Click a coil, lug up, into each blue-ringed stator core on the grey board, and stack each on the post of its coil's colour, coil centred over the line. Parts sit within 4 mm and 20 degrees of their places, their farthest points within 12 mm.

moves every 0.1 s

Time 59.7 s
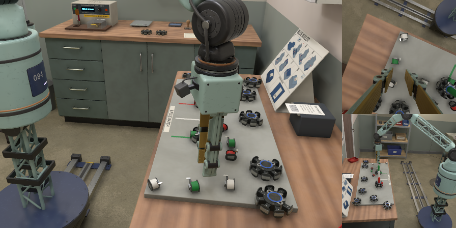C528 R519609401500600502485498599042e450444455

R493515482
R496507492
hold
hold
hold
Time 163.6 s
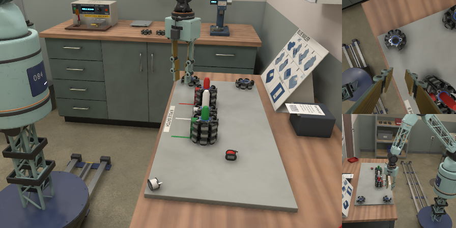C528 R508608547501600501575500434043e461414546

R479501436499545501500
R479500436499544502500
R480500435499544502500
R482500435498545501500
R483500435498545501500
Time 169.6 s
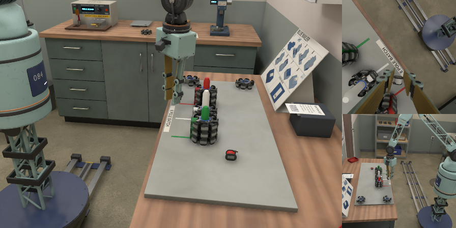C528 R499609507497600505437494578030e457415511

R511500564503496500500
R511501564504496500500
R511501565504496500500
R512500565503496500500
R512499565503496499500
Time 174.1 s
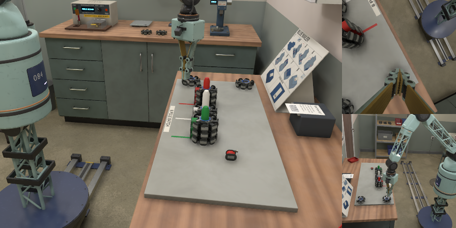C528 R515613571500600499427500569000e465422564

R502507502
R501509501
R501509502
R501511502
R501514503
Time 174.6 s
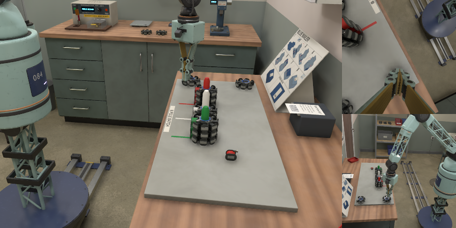C528 R515615572500600500427500569000e466423564

hold
R501513502
R501506501500500501500
R500498499
R501493501
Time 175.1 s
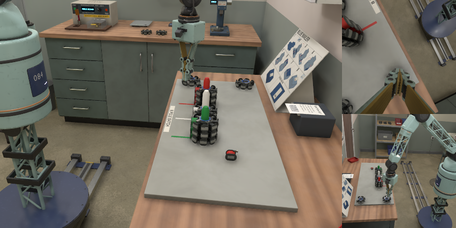C528 R515614572500600500427500569000e466423564

R502490502500499500540
R503493503500496500540
R503497503500492500540
R504498504500485500540
R505498505500478500540
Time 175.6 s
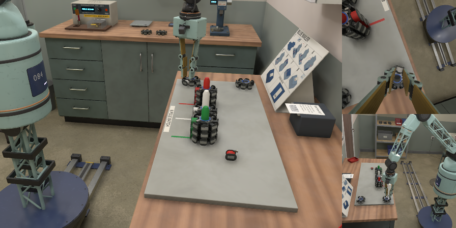C528 R517611574500600500417500555033e465421565

R507499507500470500540
R508500509501466500540
R508501509501468500540
R506503507500474500530
R504502505500482500500
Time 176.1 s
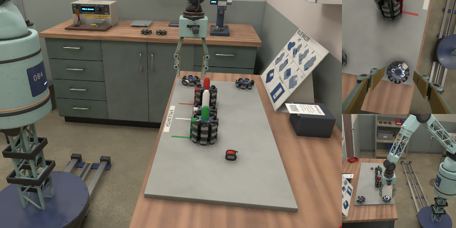C528 R521612578499600500400499504099e465423567

R503502503500489499500
R501501501500495499500
hold
hold
hold
R500504499500502500500
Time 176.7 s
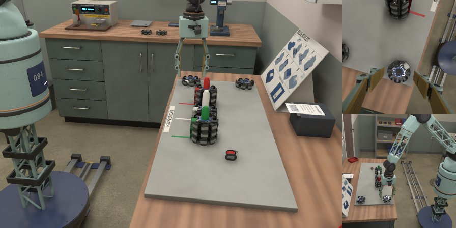C528 R521612578500600500400500497099e466424568

R500509499
R501515500500502500500
R501517500
R500514500
R499508500501500500460
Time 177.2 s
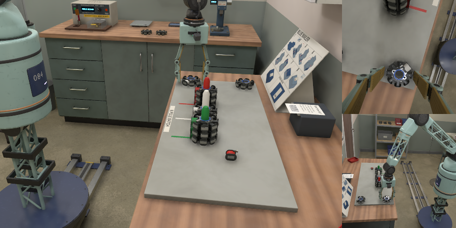C528 R521619578500600500400500500099e469429568

R499502500501500500460
R500501500500500500460
R500500500500500500460
R500500500500500500490
R500500500500500500490
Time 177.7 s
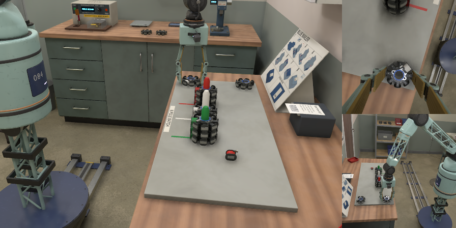C528 R521620578500600500400500500086e470429568

R500499500500500500490
R500495500
R500487499
R500473495500501500500
R501462489500503500500
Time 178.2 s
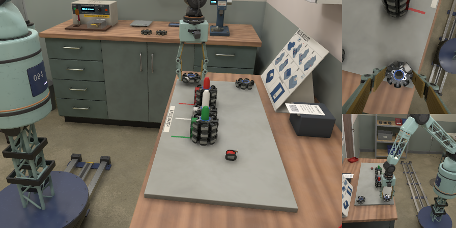C528 R521614577500600500400500500086e467425567

R502455476500507500500
R503454464500511501500
R504457452500514501500
R505462446499516501500
R505473441499517501500
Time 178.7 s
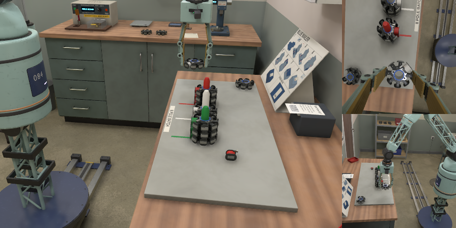C528 R523591557501600501402500521086e456409552

R505483437499518501500
R506493436499518500500
R505498436498519500500
R505500437498519500500
R505501437498518500500
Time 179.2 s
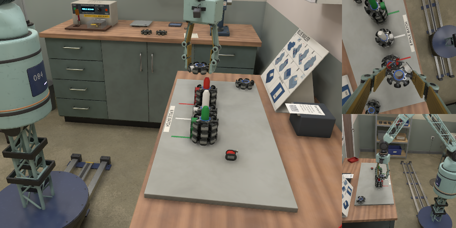C528 R525587524500600502415499553086e454408530

R505500437498518500500
R505500438498518500500
R505501446498516500500
R504503455498513500500
R503505469498509499500
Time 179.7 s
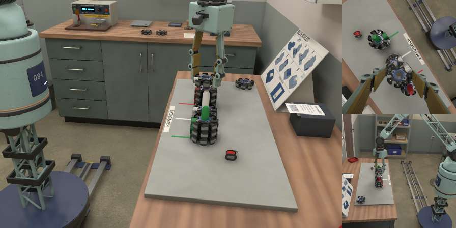C528 R527587494499600502435498576086e455412512

R501506482498505499500
R501504492
R501501498499501500500
hold
hold
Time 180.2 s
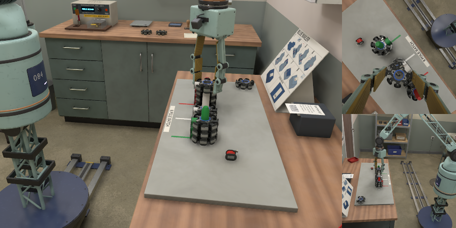C528 R528589489500600500439500579086e455414509

R500503500
R500508500
R500516500
R500522500
R500527500
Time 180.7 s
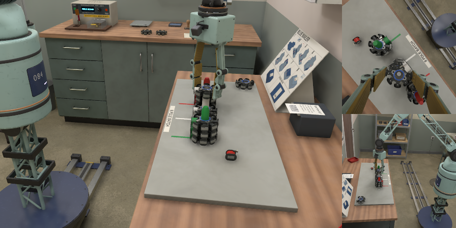C528 R528595489500600500439499579086e458418508

R500528500
R499524500
R500517500
R499510500
R500506500499501500510
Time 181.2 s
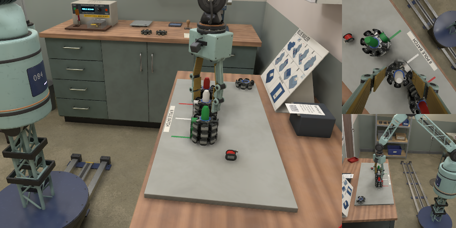C528 R528607489500600500439500579086e464425507

R500502500
R500502501500500500500
R500501500
hold
R500494500
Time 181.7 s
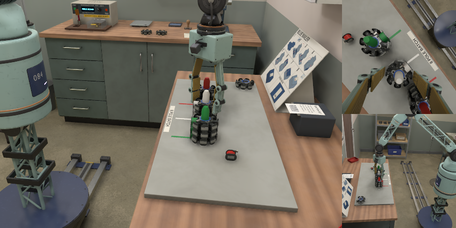C528 R528607489500600500439500580096e464425507

R500488500
R500476500
R501468499500500500460
R503463496500499500460
R507462491500496500460
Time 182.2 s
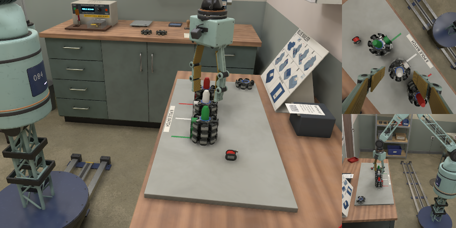C528 R528594488501600500439501579094e458417508

R515469482500492501460
R523479471501489501461
R528492459501485501500
R528499449500482500500
R524505444499480499500
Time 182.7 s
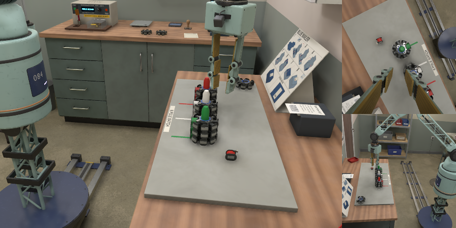C528 R539584471499600501422499563043e458420500

R517510441499479499500
R510519440499480499500
R504528441499480499500
R497538444499482498500
R492542448499484498500
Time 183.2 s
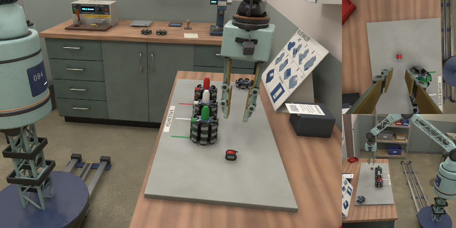C528 R544595440498600502405498531043e462437480

R490542457498487498500
R491537467498490498500
R494526481498494499500
R497517491498497499500
R499509498
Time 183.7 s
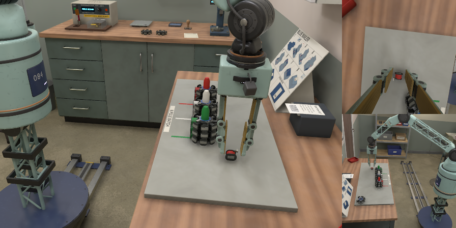C528 R540611425500600502401499515043e463449469

hold
hold
hold
R500504500
R500509501
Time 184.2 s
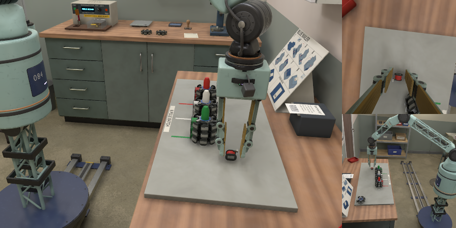C528 R540612425500600500401500515043e463449470

R500515501
R500517500
R500514499
R500508500500500500460
R500503500500500500460
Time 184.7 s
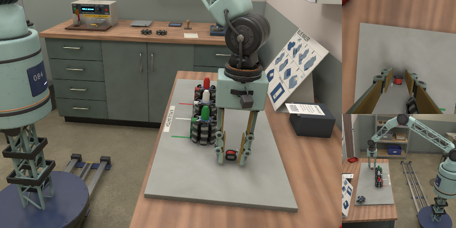C528 R540619425500600500401500515043e465454468

R500501500500500500460
hold
R500500500500500500467
R500500500
hold
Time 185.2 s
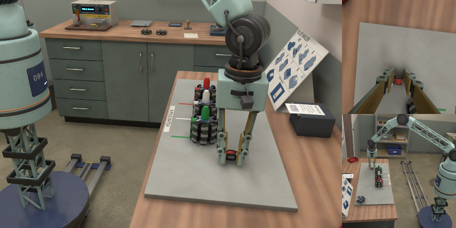C528 R540619425499600500401499515030e466454468

hold
R500499500
R501493502
R502486505500499500500
R506477514500496500500
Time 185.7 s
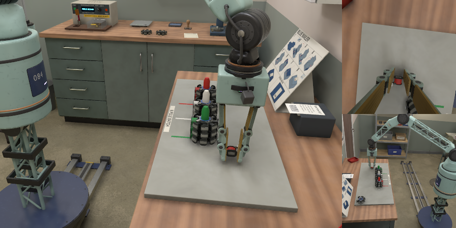C528 R540616427500600500401500514030e465452469

R511474525500493500500
R517480540501489500500
R521492552501486501500
R524499558502484501500
R525499560502484500500
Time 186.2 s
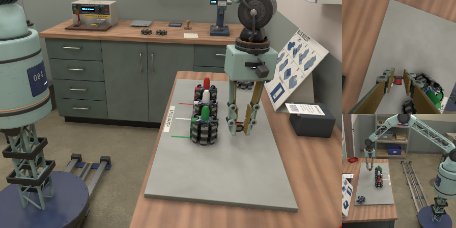C528 R551609451499600501400499490030e469446484

R525499561503484499500
R526500562503483499500
R526500561503483499500
R525500561503484498500
R525500562503484498500
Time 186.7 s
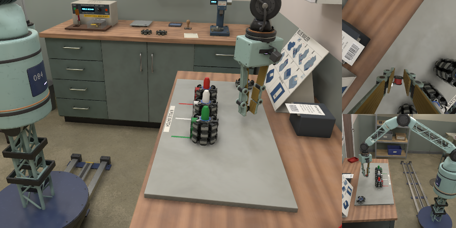C528 R565609484500600504408501460030e477448503

R525500562502483498500
R525501562502483499500
R525500563503484498500
R525500563503484498500
R525499562503483498500
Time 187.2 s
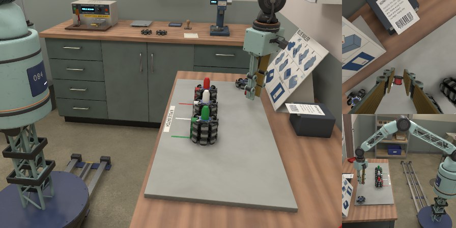C528 R578608518499600506425504434030e484453523

R525500562503483498500
R525501562503484498500
R525500563503484497500
R524501562503484497500
R521502556502486497500
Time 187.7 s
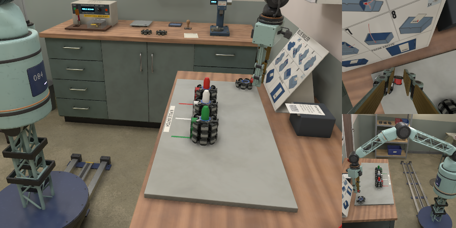C528 R591609551499600509449507415030e490464542

R518504547502488497500
R513507532502491498500
R508509519502495498500
R504507508
hold
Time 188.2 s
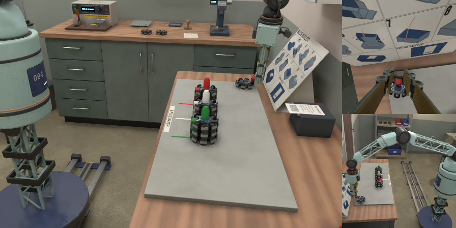C528 R596612564500599510459509409030e492472551

R500500499501500500500
hold
hold
R500504499503500498500
R499508499507500496500
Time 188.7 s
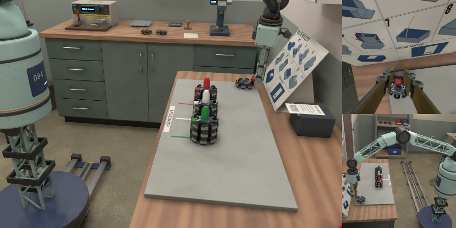C528 R596613564502599513459513410030e492472550

R497508499507501497500
R496504500506501498500
R497503501503500499500
R498503500
R498503499
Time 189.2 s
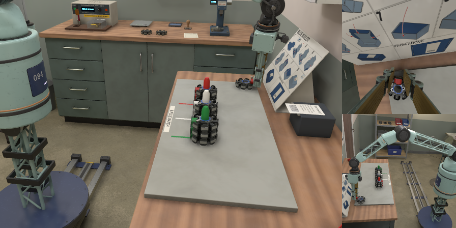C528 R595616564505598520459520411030e491469546

R498501498
R498501498497500501500
R499501499495500503500
R500501500492499504500
R500502501490499504500
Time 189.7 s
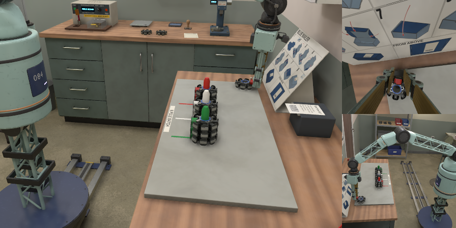C528 R594616563500599512459511409030e492472548

R500503502490500503500
R500505501491500501500
R500506501493500499500
R500505501496500498500
R500503500498500498500
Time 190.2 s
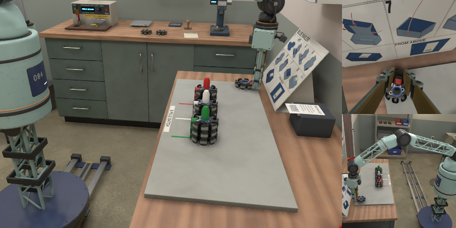C528 R594619564500600500459500409030e493475555

R500502500499500498510
R500499500500500499509
hold
hold
R500499500
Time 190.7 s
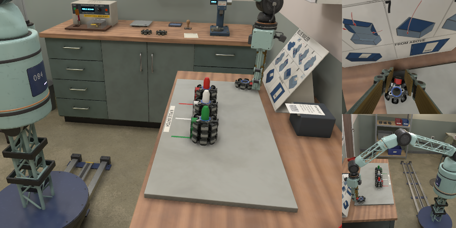C528 R594619564501600500459500409040e492474556

R500495500
R500489500500500501500
R500485500
R499485501500500501460
R495491502
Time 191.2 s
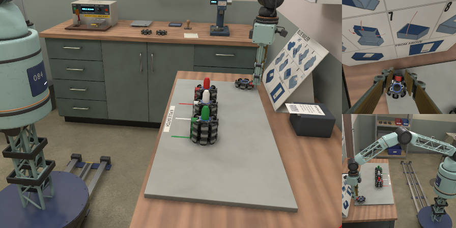C528 R594613564500600500459500409040e491471556

R492497504
R490501505
R490502505
R493504503
R497508501
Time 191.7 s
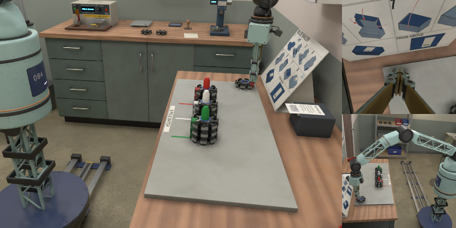C528 R590614566500600500459500409000e490466557

R498510501
R497512502
R495516503
R494520504
R494521504
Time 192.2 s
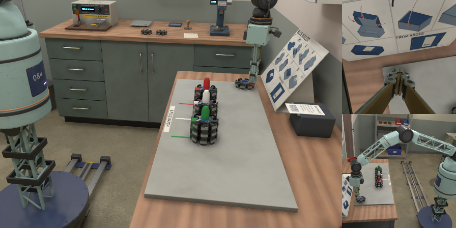C528 R589615566501600500459500409000e490466557

R495519503
R498509501
R500498499
R499493500
R497489501500500500540
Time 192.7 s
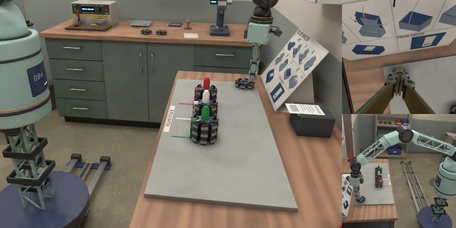C528 R589613567500600500459500409000e490466557

R497492501500497500540
R497496501500492500540
R495499502500485500540
R493498504500477500540
R490499505500470500540
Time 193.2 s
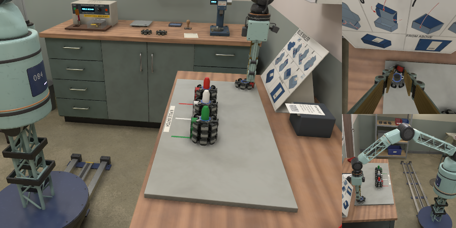C528 R586611568500600500485500401043e488462558

R489500505500466500540
R490501504500468501540
R492501503500473501534
R495503502500482501500
R496501501500489500500
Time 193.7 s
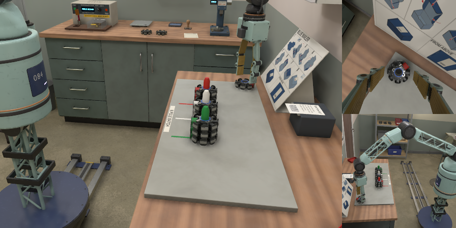C528 R582612569500600500533500406099e487458559

R498501501500495500500
hold
hold
hold
R500504500
R501509499
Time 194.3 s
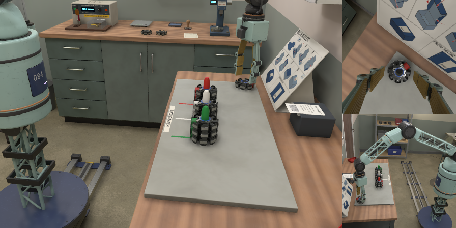C528 R582612570500600500535500406099e487458559

R501515499
R500518500
R500514500
R500508500500501500460
R500503500500501500460
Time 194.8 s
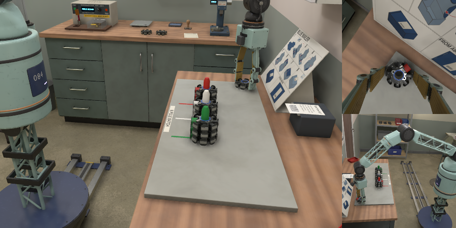C528 R582619569500600500535500406099e488463559

R500502500500500500460
hold
R500500500500500499460
R500500500500500499490
R500499500500500500490
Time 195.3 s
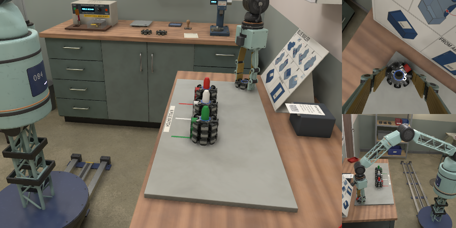C528 R582620569501600500535500406086e488463559

R499494499500501501490
R498486498500503500500
R494472494500510500500
R489459489500518500500
R482451482500528501500
